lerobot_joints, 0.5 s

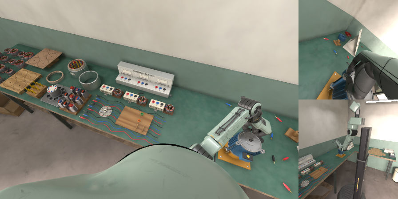R joints 32 29 80 -33 -85 53, 582 -434 182, 0 -5 -100, 2 -100 5, 1, tips 17 41 129, 26 68 132, 8 54 76, -13 50 69. Torso joints 753. Base. Head 19 54. Camera 99 24 923, 55 19 -81, 33 -94 0
{"j1.pos": 32.0, "j2.pos": 29.3, "j3.pos": 79.6, "j4.pos": -32.6, "j5.pos": -85.5, "j6.pos": 52.6, "grip.pos": 1, "thumb_x.pos": 17.1, "thumb_y.pos": 41.2, "thumb_z.pos": 128.8, "index_x.pos": 25.6, "index_y.pos": 68.1, "index_z.pos": 131.9, "middle_x.pos": 8.4, "middle_y.pos": 53.8, "middle_z.pos": 75.7, "ring_x.pos": -13.2, "ring_y.pos": 49.8, "ring_z.pos": 68.8, "t1.pos": 753.1, "forward.pos": 0.0, "left.pos": 0.0, "turn_left.pos": 0.0, "pan.pos": 19.3, "tilt.pos": 54.4}

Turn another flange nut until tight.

{"j1.pos": 32.6, "j2.pos": 28.0, "j3.pos": 82.3, "j4.pos": -32.2, "j5.pos": -86.4, "j6.pos": 51.3, "grip.pos": 5, "thumb_x.pos": 20.7, "thumb_y.pos": 37.3, "thumb_z.pos": 128.8, "index_x.pos": 23.8, "index_y.pos": 74.4, "index_z.pos": 130.8, "middle_x.pos": 7.9, "middle_y.pos": 52.7, "middle_z.pos": 87.3, "ring_x.pos": -13.1, "ring_y.pos": 48.2, "ring_z.pos": 78.6, "t1.pos": 753.2, "forward.pos": 0.2, "left.pos": 0.0, "turn_left.pos": 0.0, "pan.pos": 19.1, "tilt.pos": 54.4}
